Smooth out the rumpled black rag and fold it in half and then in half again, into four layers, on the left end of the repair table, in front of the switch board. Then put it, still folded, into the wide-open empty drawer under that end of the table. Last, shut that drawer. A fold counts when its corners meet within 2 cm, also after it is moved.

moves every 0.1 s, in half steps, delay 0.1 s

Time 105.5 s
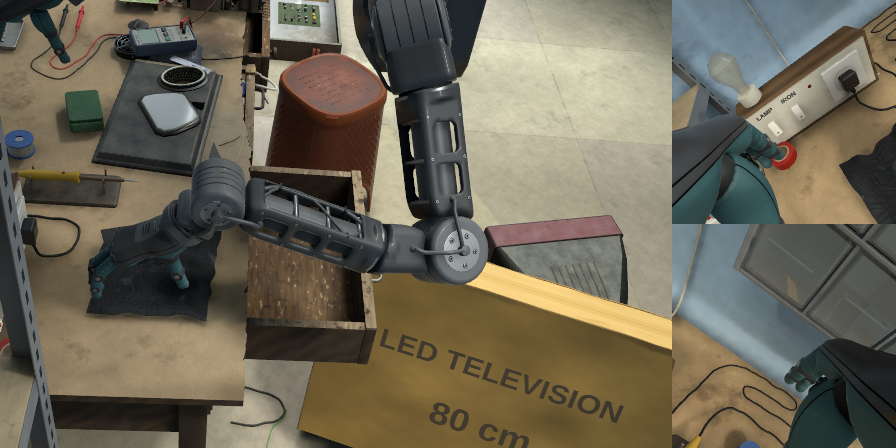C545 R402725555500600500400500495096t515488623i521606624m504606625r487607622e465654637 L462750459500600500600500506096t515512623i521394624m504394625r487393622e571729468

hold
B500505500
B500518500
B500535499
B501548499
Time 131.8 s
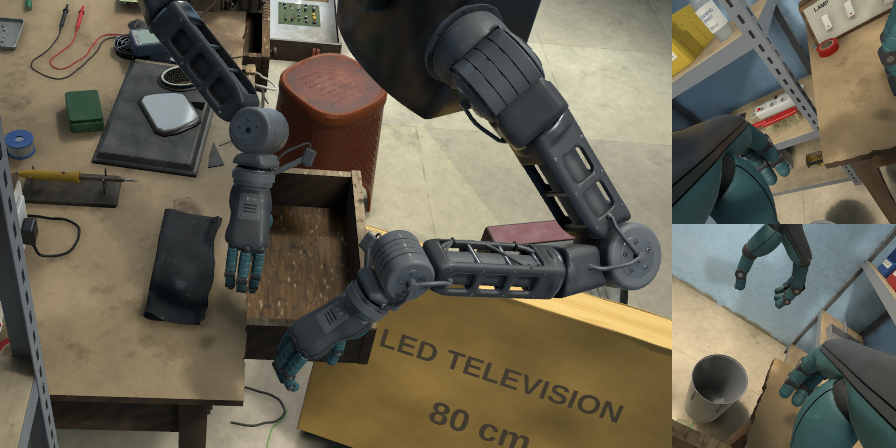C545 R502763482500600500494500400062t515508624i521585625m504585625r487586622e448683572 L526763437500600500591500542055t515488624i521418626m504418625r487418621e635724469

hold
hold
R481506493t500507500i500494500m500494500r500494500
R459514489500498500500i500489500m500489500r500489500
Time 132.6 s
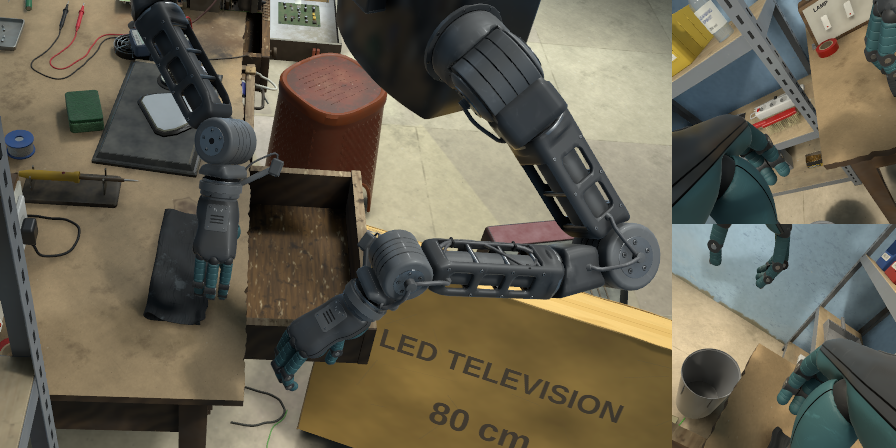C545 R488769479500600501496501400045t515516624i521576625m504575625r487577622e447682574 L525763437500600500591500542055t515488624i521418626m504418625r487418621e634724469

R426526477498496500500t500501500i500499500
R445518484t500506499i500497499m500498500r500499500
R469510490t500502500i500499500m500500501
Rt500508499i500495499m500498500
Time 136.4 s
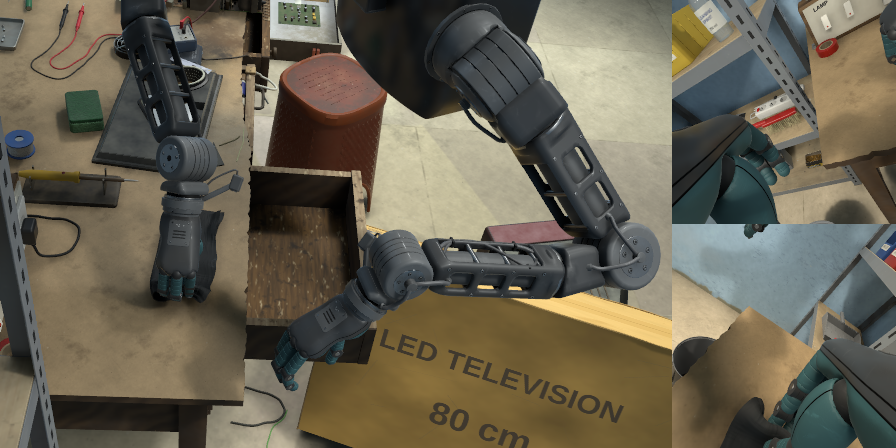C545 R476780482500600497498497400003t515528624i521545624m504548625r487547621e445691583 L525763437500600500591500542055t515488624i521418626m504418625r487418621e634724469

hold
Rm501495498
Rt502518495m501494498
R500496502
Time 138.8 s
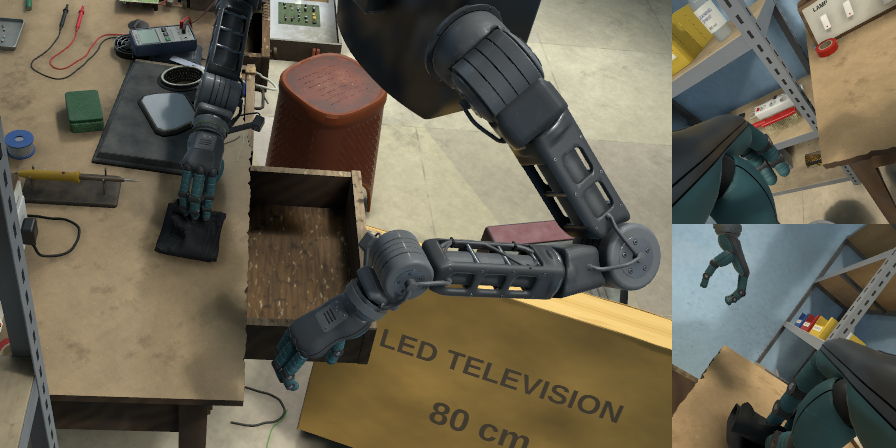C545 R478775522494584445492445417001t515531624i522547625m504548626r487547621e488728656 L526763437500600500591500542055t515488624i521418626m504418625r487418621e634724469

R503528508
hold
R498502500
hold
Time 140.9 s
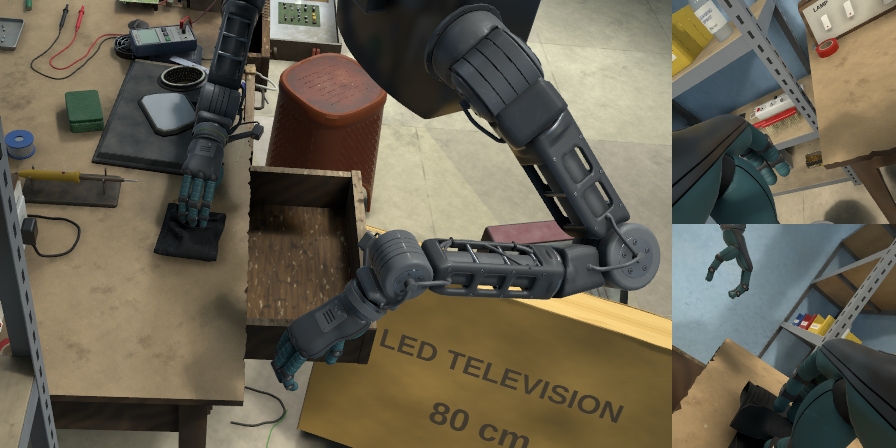C545 R478781525494582443491443418027t515526624i521568625m504568626r487567621e491729658 L525763437500600500591500542055t515488624i521418626m504418625r487418621e634724469

hold
hold
Ri500499500
hold
hold
R500498500
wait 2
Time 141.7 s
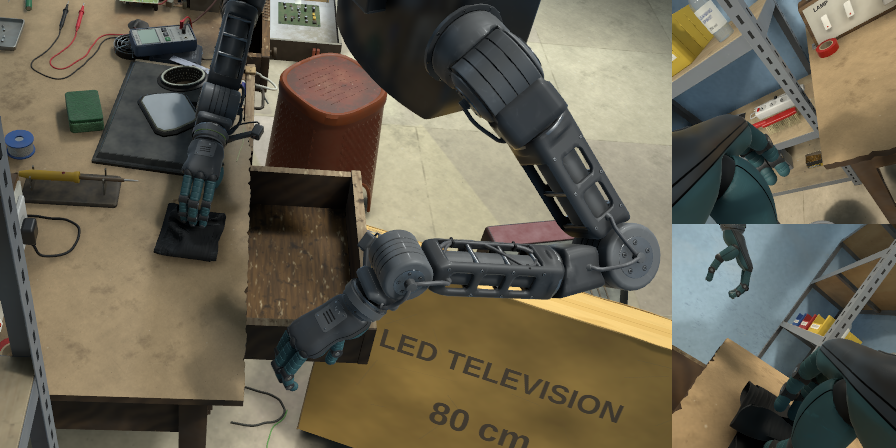C545 R478781525494582443491443418028t515525624i521568626m504568625r488569621e491728658 L525763437500600500591500542055t515488624i521418626m504418625r487418621e634724469

R500496502
R500486506508500497500
R503472512518500497500
R503462512528500498500
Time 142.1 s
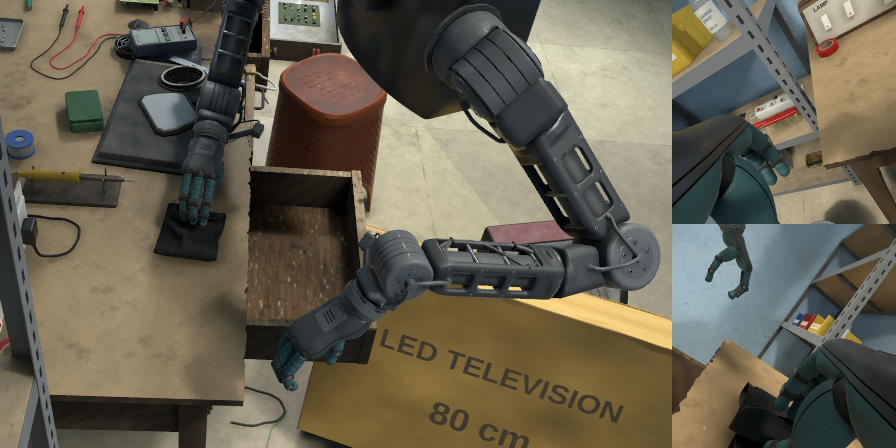C545 R478780526494583445491444417028t515525624i521568626m504568625r488569621e490728658 L525763437500600500591500542055t515488624i521418626m504418625r487418621e634724469

R504460506536500497500
R509468491540500495500
R510480477542500495500
R514498469542498495500e452526425
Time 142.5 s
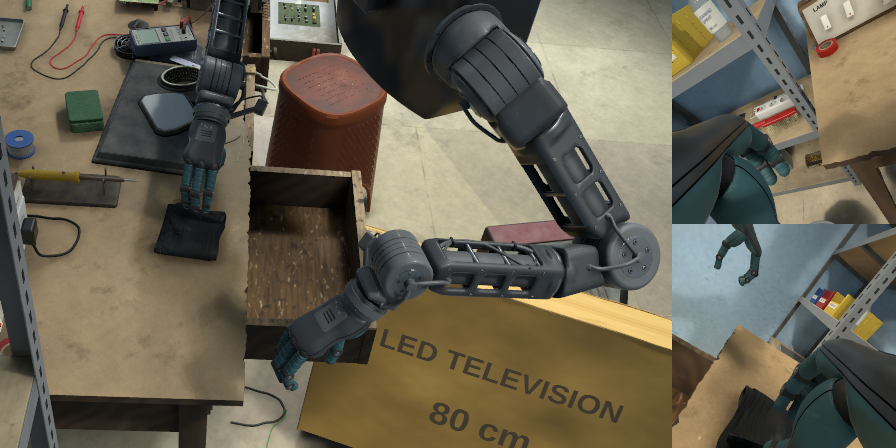C545 R479773528496594465490465407028t515525624i521568626m504568625r488569621e483725657 L525763437500600500591500542055t515488624i521418626m504418625r487418621e634724469

R512512467540498495500e441518412
R508530467540500497500e443512408
R506540469538500497500e453510409
R506540475530500498500e462502427
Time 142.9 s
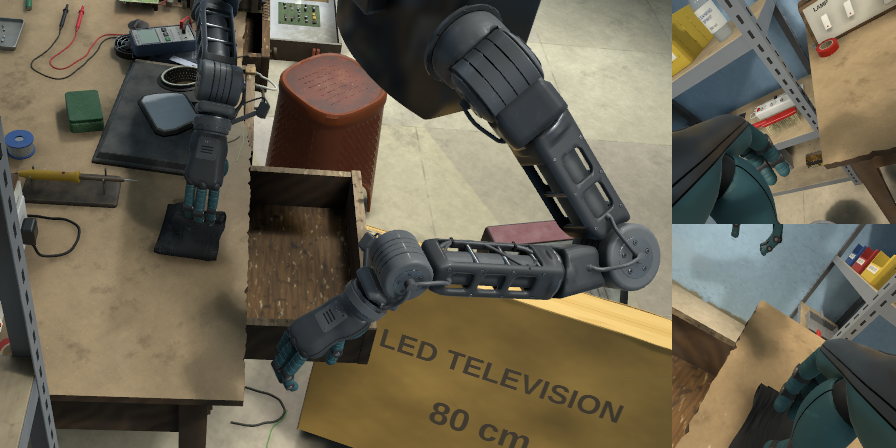C545 R482775522499600493490493401028t515525624i521568626m504568625r488569621e473729640 L525763437500600500591500542055t515488624i521418626m504418625r487418621e634724469

R505536486518500499500e470496452
R502530494508500499500e480492475
R500528500e489494491
R500516500e496496498
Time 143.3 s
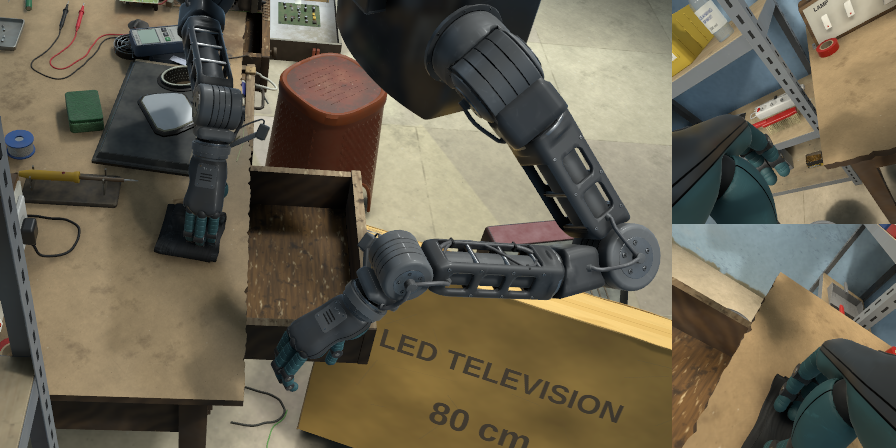C545 R483783519500600508490508401028t515525624i521568626m504568625r488569621e467729629 L525763437500600500591500542055t515488624i521418626m504418625r487418621e634724469

hold
Ri500502500
hold
R500502504m500501501
R500486506496500500500i500503501e489486509
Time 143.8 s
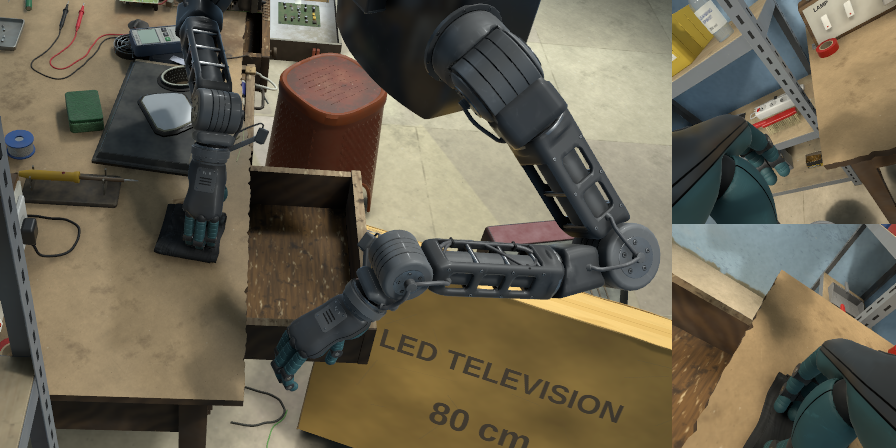C545 R483784519501600507490507401027t515525624i521567625m504568625r488569621e466728629 L525763437500600500591500542055t515488624i521418626m504418625r487418621e634724469

R501468512490500501500e480470522
R502462530484500501500i500501501
R503468546482500501500i500499500
R505494546488500501500
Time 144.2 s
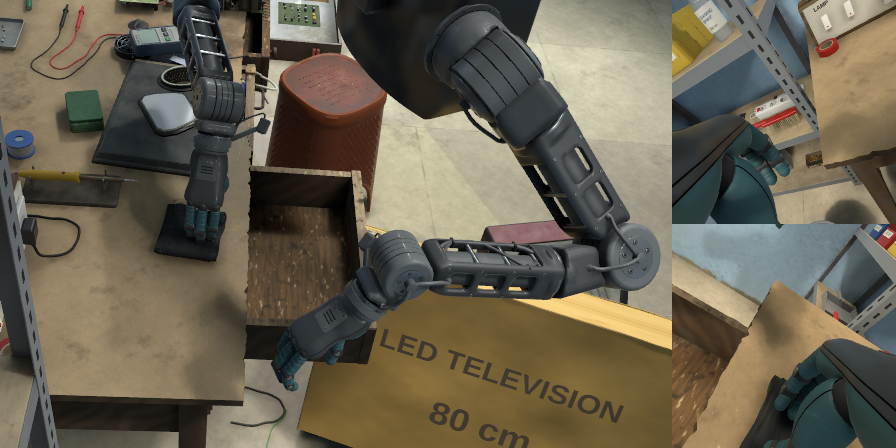C545 R483779521500600501490501401029t515525624i521570626m504569626r488569621e464724633 L525762437500600500591500542055t515488624i521418626m504418625r487418621e634724469

R504514530494500500500
R503524512
R500524502
R500516500
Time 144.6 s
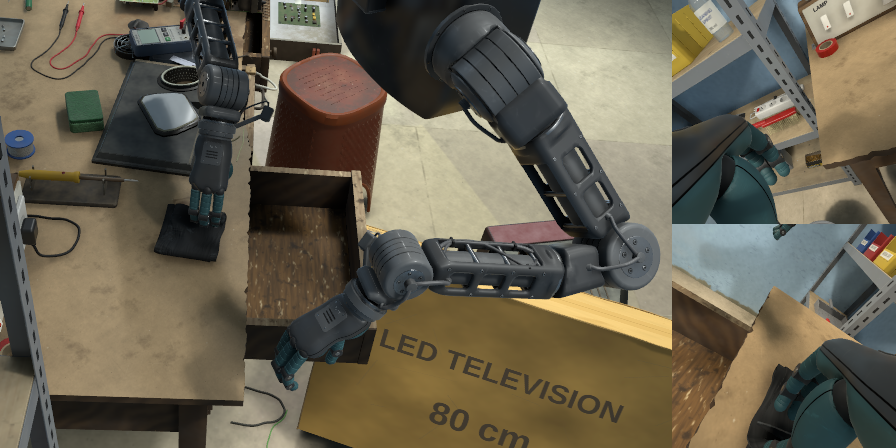C545 R483780528499600495490495401028t515525624i521569626m504569626r488569621e466721642 L525763437500600500591500542055t515488624i521418626m504418625r487418621e634724469

hold
hold
hold
hold
Rt500505500i500494500m500494500r500496500
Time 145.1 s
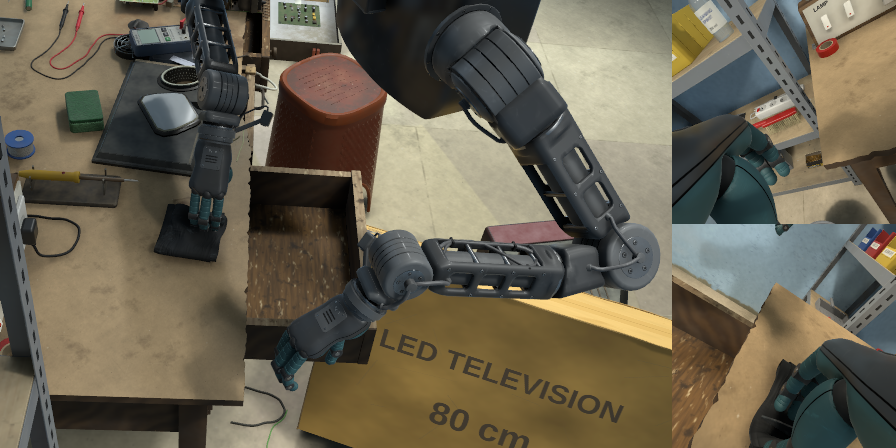C545 R483782528500600495490495401028t515525624i521569626m504569626r488569621e466722642 L525763437500600500591500542055t515488624i521418626m504418625r487418621e634724469

hold
Rt500505500i500494500m500494500r500496500
Rt500504500i500494500m500494500r500496500
Rt500504500i500494500m500494500r500496500
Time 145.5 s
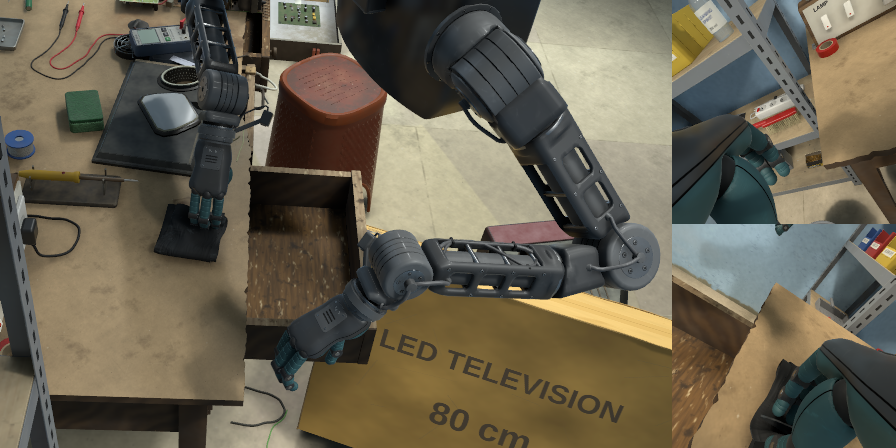C545 R483782528499600495490495401017t515530624i521562626m504563626r488565621e466722642 L525763437500600500591500542055t515488624i521418626m504418625r487418621e634724469

Rt500504500i500494500m500494500r500496500
Rt500505500i500494500m500494500r500496500
Rt500505500i500494500m500494500r500496500
Rt500505500i500493499m500493499r500496500
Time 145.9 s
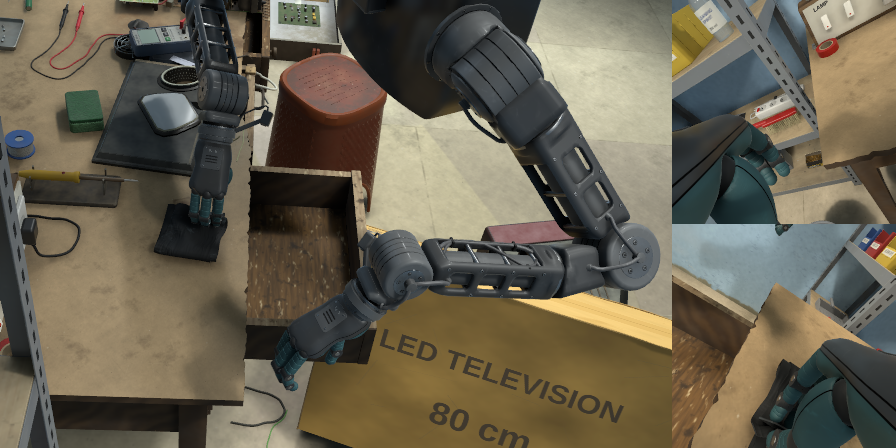C545 R483782528499600495490495401005t515535625i521555626m504555626r488560621e466722642 L525763437500600500591500542055t515488624i521418626m504418625r487418621e634724469

Rt500505500i500493499m500493499r500496500
Rt500505499i500494498m500494499r500496500
Rt500507499r500496500
Ri500497499m501497498r500492500
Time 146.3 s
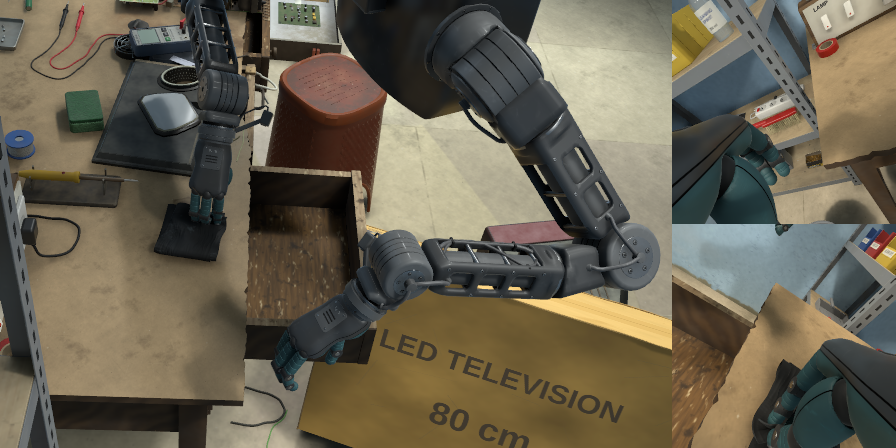C545 R483782528499600495490495401000t515536625i521550625m503550627r488555621e466722642 L525763437500600500591500542055t515488624i521418626m504418625r487418621e634724469

Rt501513496i499494498m501496497
Rt502520493i498490496m501493496
Rt502521492i498488495
hold
Rm501492496
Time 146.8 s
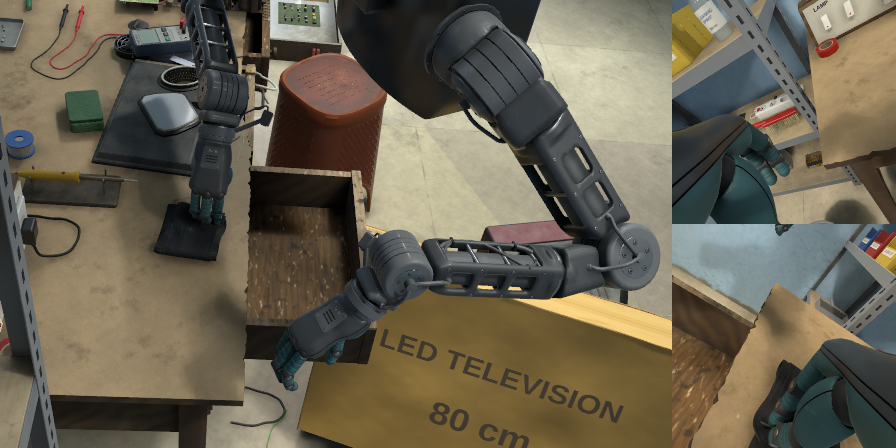C545 R483782528499600495490495401000t514538625i520550625m504551626r488547621e466722642 L525763437500600500591500542055t515488624i521418626m504418625r487418621e634724469

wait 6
R500500502498500500500
R499502508494500500500
R497502518490500501500
R498502524488500501500
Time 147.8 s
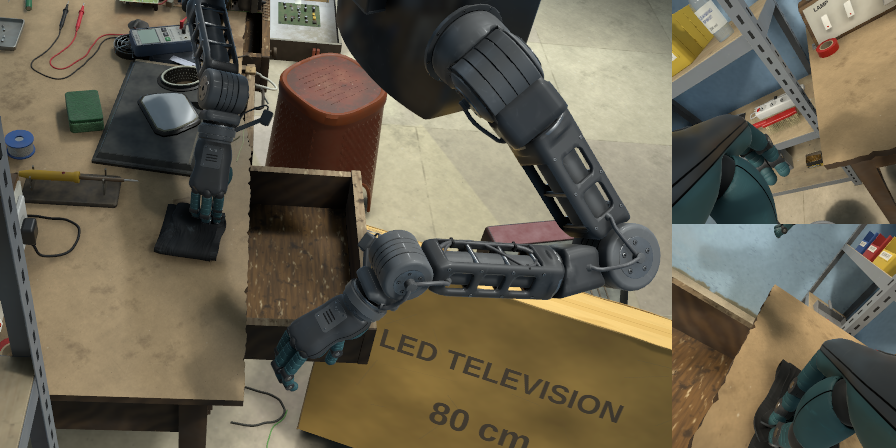C545 R483782529499600492490492401000t514538625i520550625m504551626r488547621e467721643 L525762437500600500591500542055t515488624i521418626m504418625r487418621e634724469

R498502522488500501500
R499500514
hold
hold
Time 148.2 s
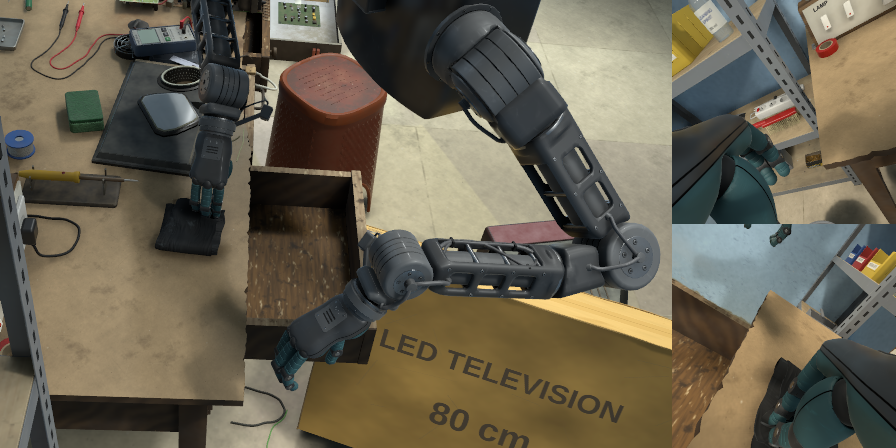C545 R483782532499599486490486401000t514538625i520550625m504551626r488547621e469719650 L525763437500600500591500542055t515488624i521418626m504418625r487418621e634724469

hold
hold
Rt502512495i500496498m500498498r499505501
Rt501498498i501508500m500510499r499514501
Rt501488499i501516501m500516499r500518500
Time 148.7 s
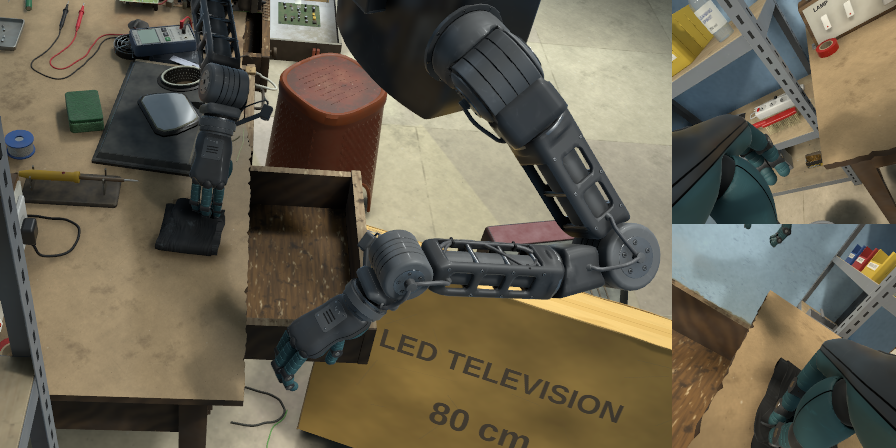C545 R483782532499599486490486401000t514538625i520550625m504551626r487550622e469718650 L525763437500600500591500542055t515488624i521418626m504418625r487418621e634724469

Rt501486500i500517500m500515499
Rt500488501i500513500m500511500r501509499
Ri500505499m500504500r500505500
Rt500499500
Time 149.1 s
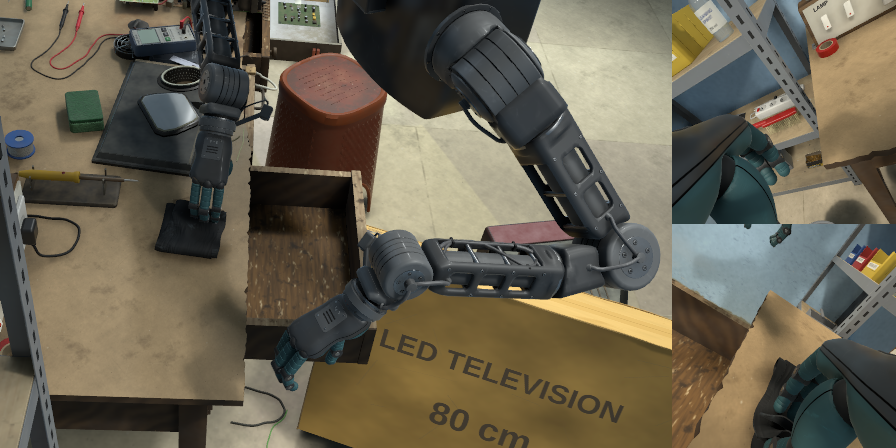C545 R483782532499599486490486401027t515526624i521568625m504568625r488567621e469718650 L525763437500600500591500542055t515488624i521418626m504418625r487418621e634724469

hold
R500498500
hold
hold
hold
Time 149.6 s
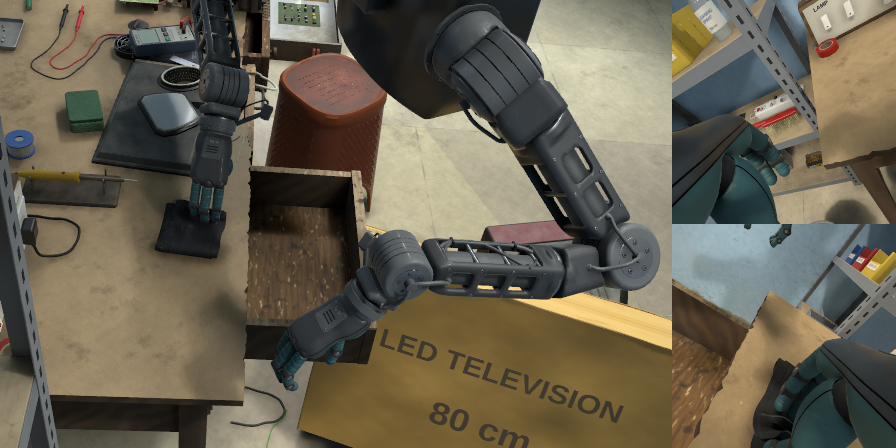C545 R483782532499599486490486401028t515525624i521568625m504568625r487569622e469718650 L525763437500600500591500542055t515488624i521418626m504418625r487418621e634724469

R500498500
R500494500
R500476498506500500500
R497460490514500499500
R493470460524500498500
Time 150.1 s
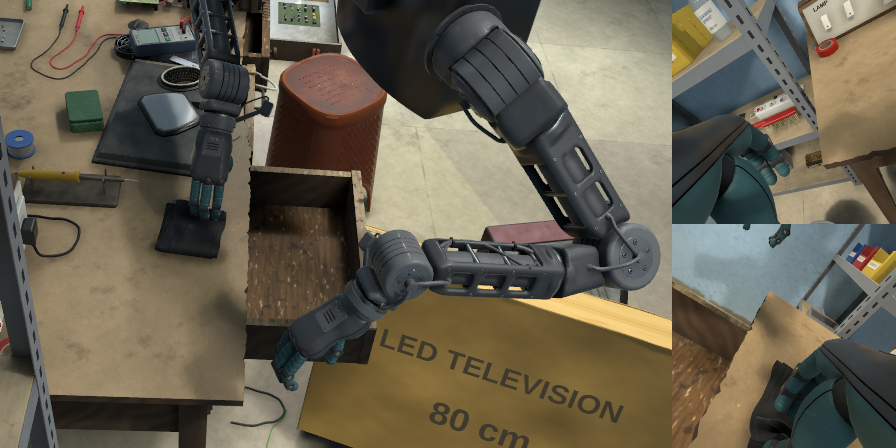C545 R483779532499599489490489401028t515525624i521568625m504568625r487569622e468718650 L525763437500600500591500542055t515488624i521418626m504418625r487418621e634724469

R491498434528500498500
R495524438524500498500
R499536462516500499500
R499538490
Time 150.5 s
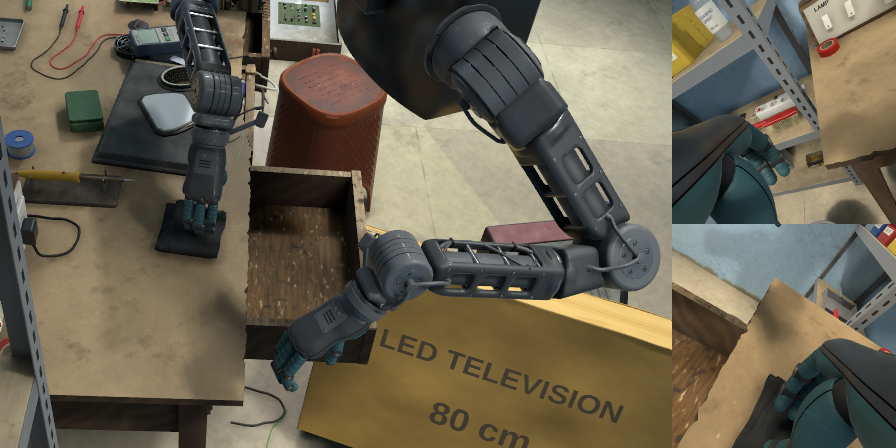C545 R482779522500600506490506401028t515525624i521568625m504568625r487569622e462722633 L525762436500600499591500542055t515488624i521418626m504418625r487418621e634724469

R500530500
R500516502500500500500
hold
R500504502i500501501
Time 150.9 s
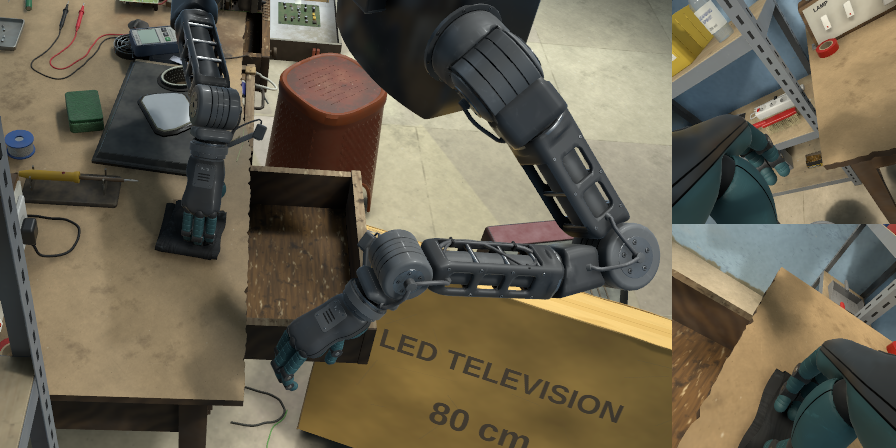C545 R482784521501600507490507401027t515525624i521567625m504568625r487569622e463725630 L525762437500600500591500542055t515488624i521418626m504418625r487418621e634724469

hold
Rt500494500i500509501m500508500r500507500
R500506506496500500500t500484500i500522500m500517500r500512500
R501506510494500500500i500525500r500512500
R501506512494500500500t500489500i500524499m500513500r500511500
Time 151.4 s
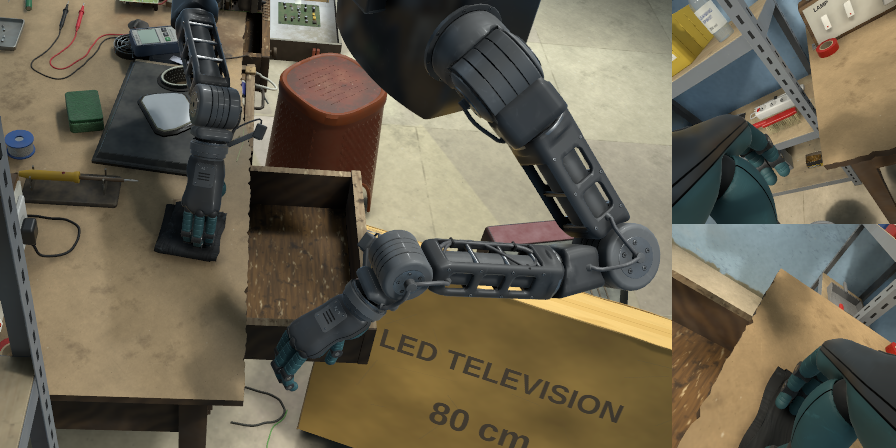C545 R482784522501600505490505401045t515516624i521576625m504578625r487577622e463725631 L525763437500600500591500542055t515488624i521418626m504418625r487418621e634724469

R501508510t500494500i500517499m500507500
R501508508498500500500t500498500i500511499m500504500
R503506508i500506499r500501500
R503506510500500500500i501502500
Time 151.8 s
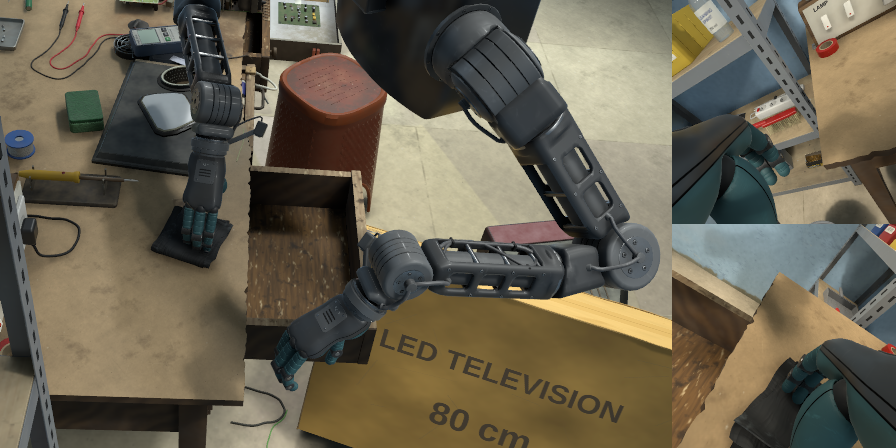C545 R482784523500600502490502401067t515509624i520594625m504589625r487585622e464724634 L525763437500600500591500542055t515488624i521418626m504418625r487418621e634724469

R501506510500502500500t500507500i501496501m500499500r500499500
R501504510t500514499i501490501m500495500
R503504510500500500500t501519498i500485501m500493500
R503506510t501515498i500486501m500493500r500498500
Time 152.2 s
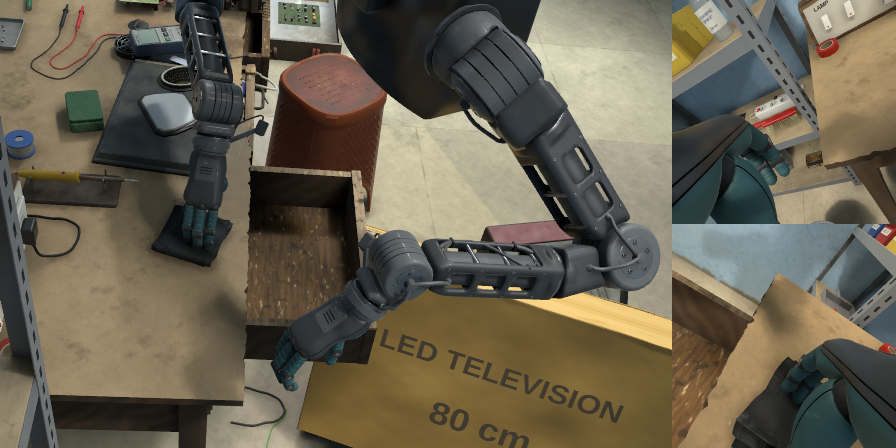C545 R482784524500600501489501401057t515517624i521591625m504588625r487585622e465723636 L525762437500600500591500542055t515488624i521418626m504418625r487418621e634724469

R501506510t500507499i500490500m500494500r500495500
Rt500501500m500495500r500493500
R500502506500500500500t499497501r500494500
R500484506t500497501r500495500
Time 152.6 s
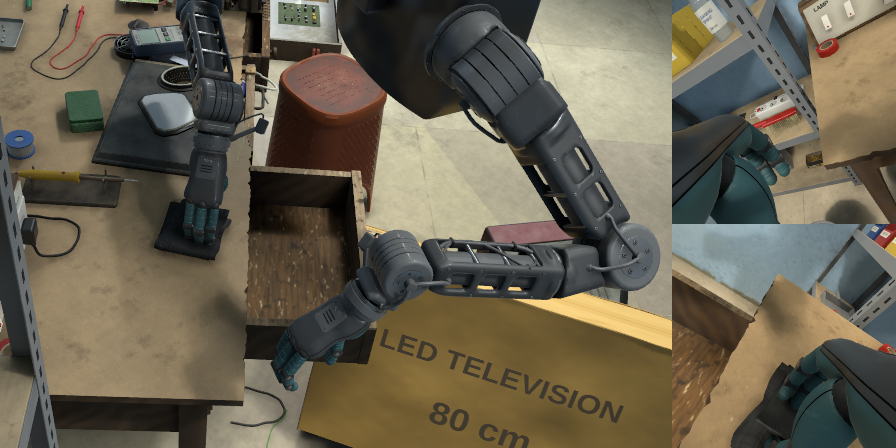C545 R482784525500600500490500401039t516527623i521582625m504580625r487579622e465723637 L525762437500600500591500542055t515488625i521418626m504418625r487418621e634724469

R499460508500502500500t500497501m500498500
R487438515498508500500r500497500
R476428526496518500500t500498500
R467426541492526503500t500485501i500506501m500507501r500510500
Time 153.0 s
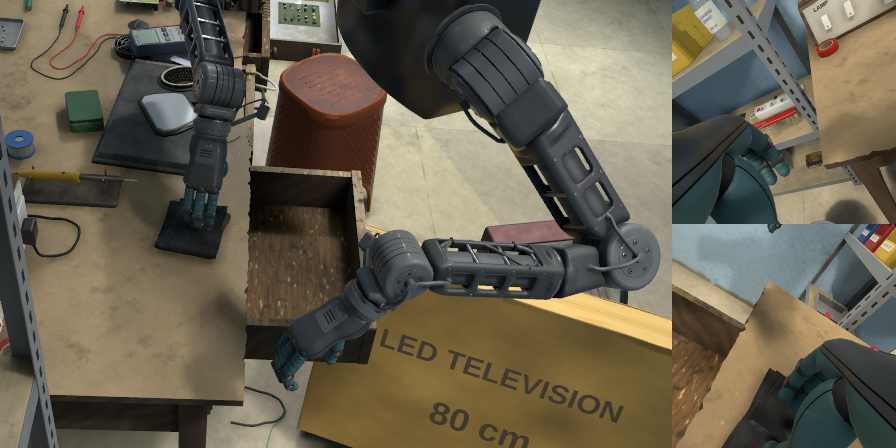C545 R481776527500600499486499401039t515524624i521579625m504578625r487575622e464720640 L525762437500600500591500542055t515488624i521418626m504418625r487418621e634724469

R465428547490530503500
R469438542490528503500i500505500
R474452532492520501500
R485474517496512500500
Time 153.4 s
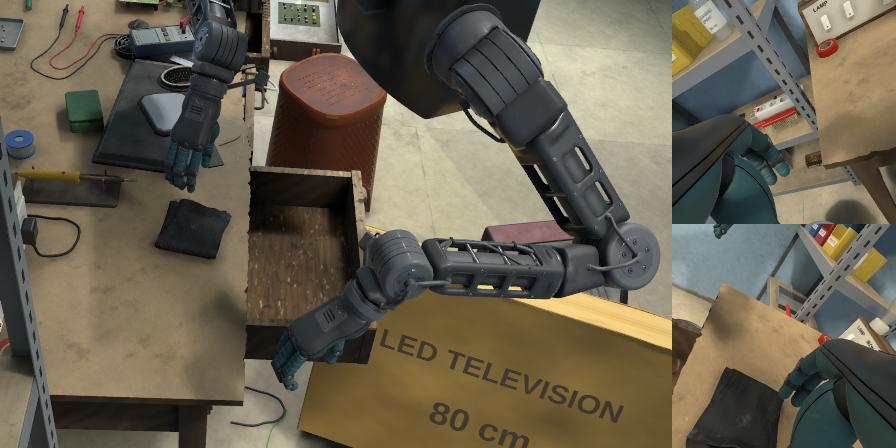C545 R474762536497600493467492406059t515510625i521585626m504585626r487585622e465712651 L525763437500600500591500542055t515488624i521418626m504418625r487418621e634724469

hold
hold
hold
R514516493502492500500t500505500i500494500m500494500r500494500
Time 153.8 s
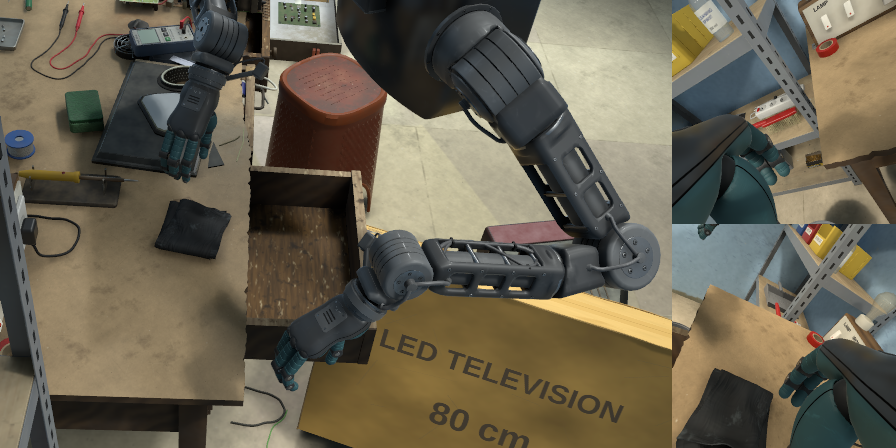C545 R473760537497600491464491407060t515509625i521585625m504585626r487585622e465710654 L525763437500600500591500542055t515488625i521418626m504418625r487418621e634724469

R529534484504486500500t500511500i500488500m500488500r500488500
R546552472506480500500t500511500i500488500m500488500r500488500
R554562468506476500500t500501499i500499500m500499499r500494500
R550558472506476498500t500507499i500496500m500498499r500497500
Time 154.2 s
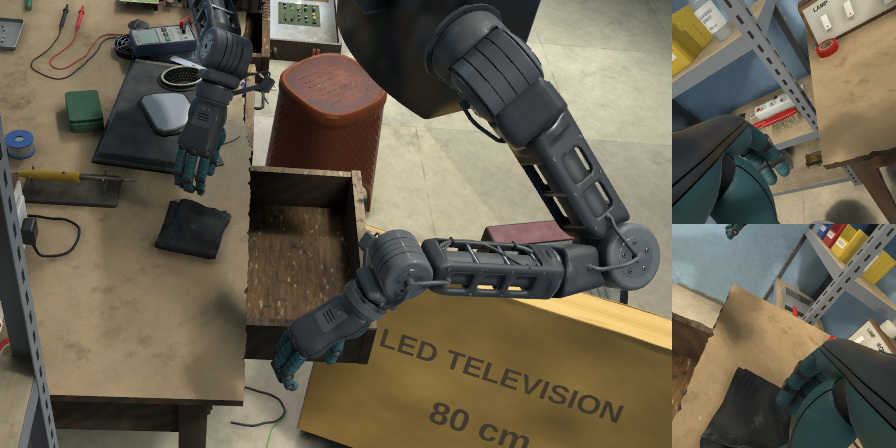C545 R479767533498600494474494404040t516519625i521574625m504574626r487574622e465714650 L525763437500600500591500542055t515488624i521418626m504418625r487418621e634724469

R539544479504482498500t500499500i500499500
R521524488502490500500t500507499i500494499m500495499
Rt500502500i500498500m500497500
Rt500505499i500497499m500499500
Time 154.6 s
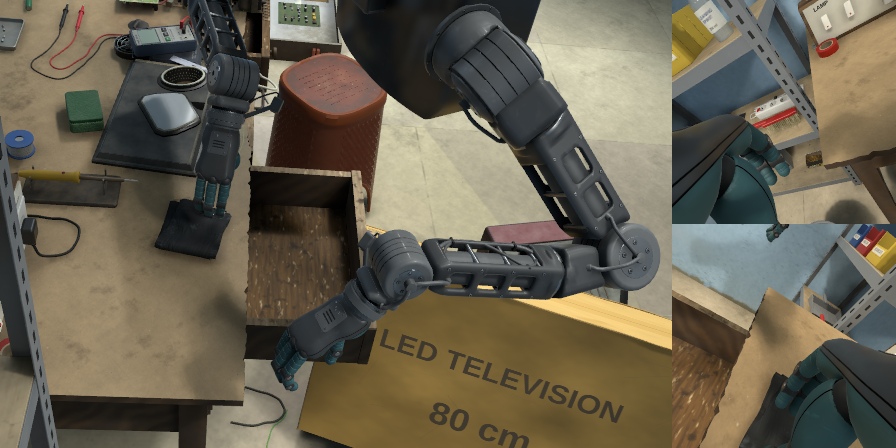C545 R486775530499600497485497401035t516522624i521571625m504572624r487572622e466720643 L525762437500600500591500542055t515488624i521418626m504418625r487418621e634724469

Rt499498501i500501501m500501501
Rt500505499i500497499m500499500
Rt500498500i500502500m500501500
R496500502496500500500t500504500i500496500m500495500r500495500
R492502507488500501500
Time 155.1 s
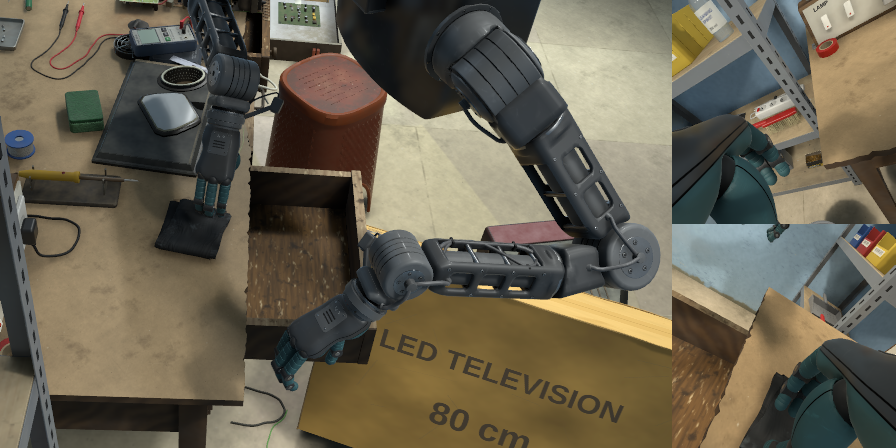C545 R486775530499600496485496401031t515524624i521570625m504572625r487572622e466720643 L525763437500600500591500542055t515488624i521418626m504418625r487418621e634724469

R489506513482498501500e530496546
R489508517476496502500i500499500m499500500e559510562
R488508521472496504500t500507498i500496499m500498499r500499500e585520568
R486510523468498504500t500503500i500498500m500499500e589514568
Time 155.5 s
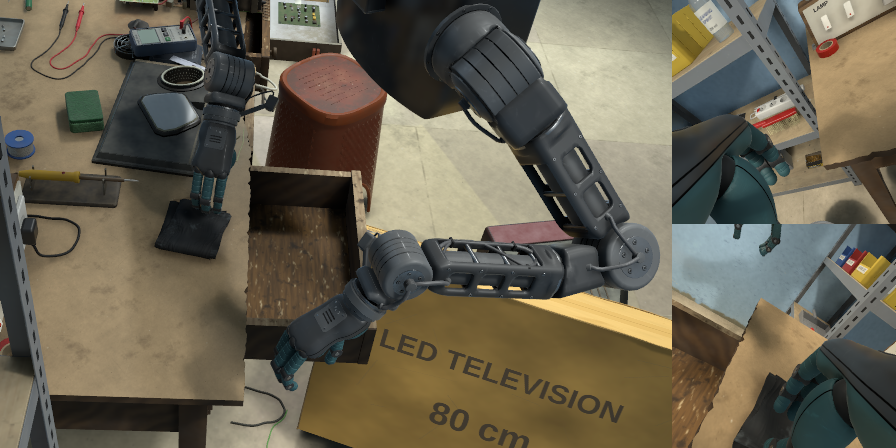C545 R484776532498598483487483402025t515527624i521567625m504568625r487567622e472720651 L525763437500600500591500542055t515488624i521418626m504418625r487418621e634724469

R482512523466498505500t501508498i500495499m500497499e574500557
R481516519468498504500t501512497i500493498m500496499e555494542
R485518515470498506500t500496501i500502501m500500501e540496529
R493520509478500504500t499492502i500505501e531504516
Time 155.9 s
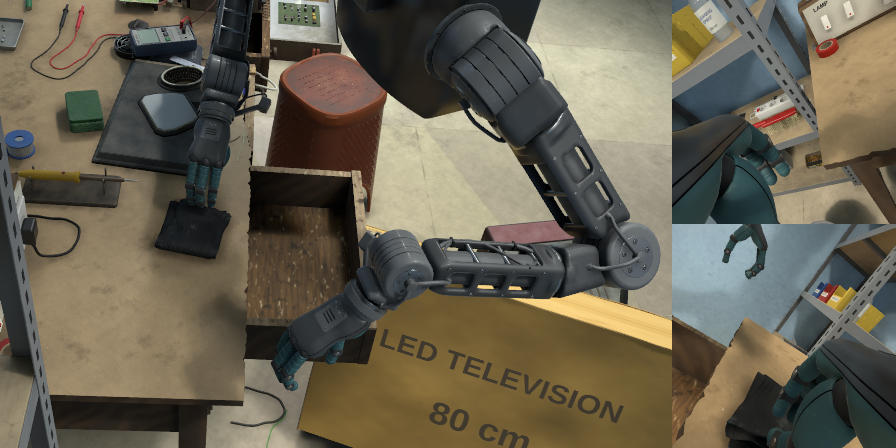C545 R480778535496592461489461409009t516537622i521560624m504564624r487567622e487721662 L525762437500600500591500542055t515488624i521418626m504418625r487418621e634724469

R498520504484500501500m500502501
R500516500488500501500
R500514500492500501500
R502508500
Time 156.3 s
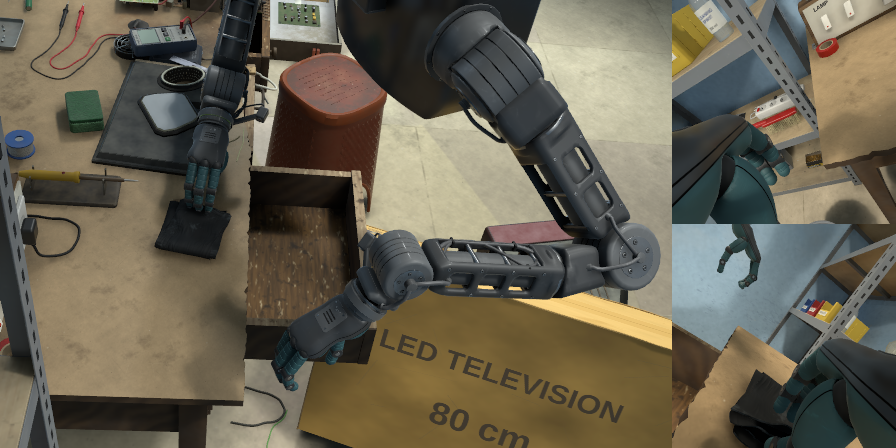C545 R480781536494587451490451413023t515528624i521566625m504566625r487567622e491722665 L525763437500600500591500542055t515488624i521418626m504418625r487418621e634724469

R502502500498500500500
hold
R500500500
R498500500
R496494498
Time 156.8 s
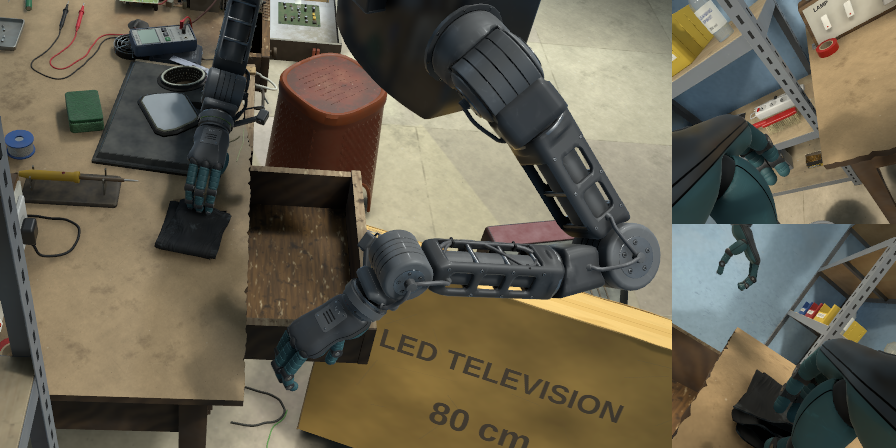C545 R480782536494586450490450414024t515527624i521566625m504566625r487567622e492722665 L525763437500600500591500542055t515488624i521418626m504418625r487418621e634724469

R492486495
R491486489
R493492482
R496498478
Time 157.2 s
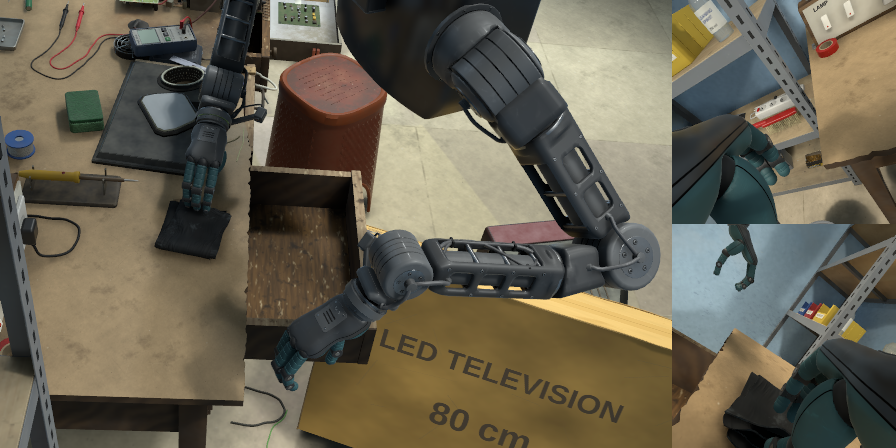C545 R478780535494587450490450414024t515527624i521566625m504566625r487567622e491722664 L525763437500600500591500542055t515488624i521418626m504418625r487418621e634724469

R497500480
R499500488
hold
hold
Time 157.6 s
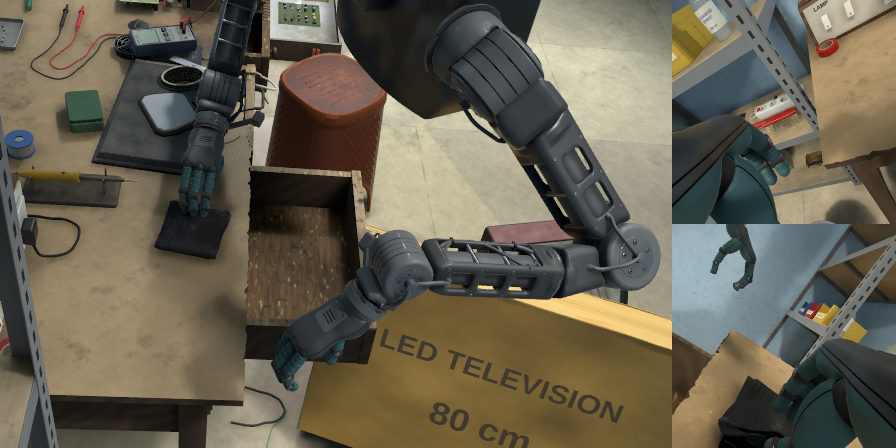C545 R478780531494587450490450414024t515527624i521566625m504566625r487567622e490724661 L525762437500600500591500542055t515488624i521418626m504418625r487418621e634724469

R500500500
Rt500505500i500496500m500495500r500495500
R500502504
R500504506t500505500i500496500m500495500r500494500
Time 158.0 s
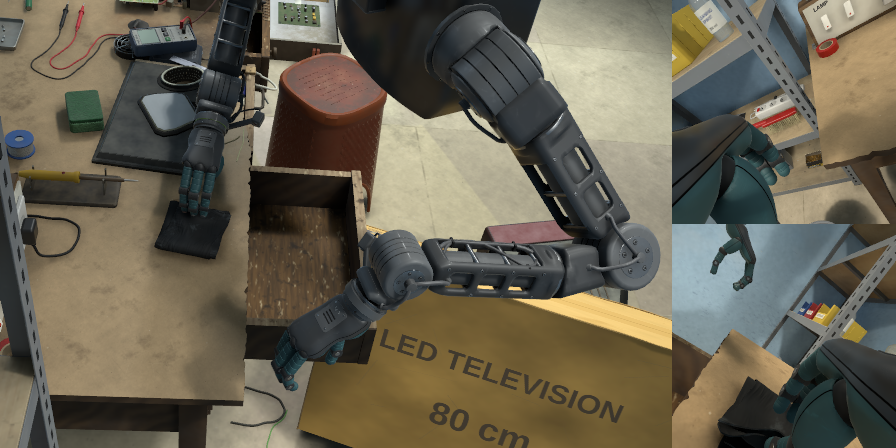C545 R478780531494586450490450414020t515529624i521565625m504564625r487564622e490724661 L525763437500600500591500542055t515488624i521418626m504418625r487418621e634724469

R501504508t500504500i500496500m500495500r500494500
R500504506t500504500i500496500m500495500r500494500
R500504506t500504500i500496500m500495500r500494500
R500504506t500504500i500495500m500495500r500494500
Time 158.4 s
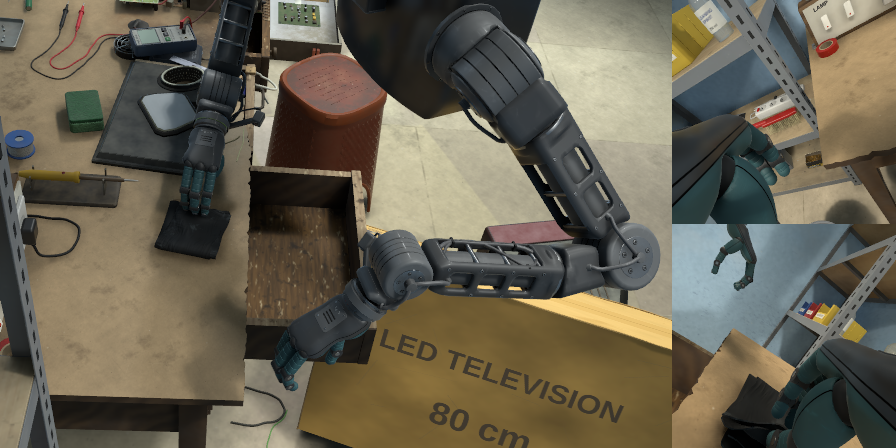C545 R478781532494586450490450414009t515535624i521560625m504558625r487557622e490724662 L525763437500600500591500542055t515488624i521418626m504418625r487418621e634724469

R500504506t500504500i500495500m500495500r500494500
R500502506t500505500i500495500m500495500r500494500
Rt500505500i500495500m500494500r500494499
Rt500505500i500495500m500494500
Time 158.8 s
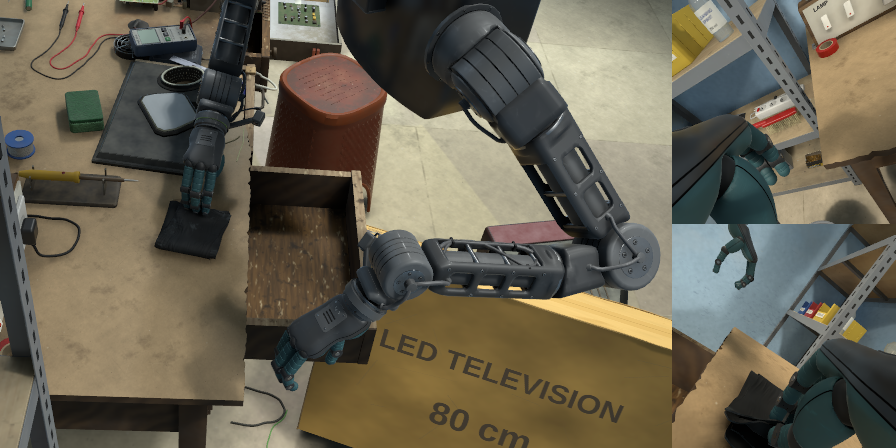C545 R478781533494586450490450414000t515538625i521555626m504552626r487550622e490723663 L525763437500600500591500542055t515488625i521418626m504418625r487418621e634724469

Rt500507499i500494499
Ri500493498
R494500500500494500500t501511496m501495497
R488500503500488500500t501518493i499491496m501493496
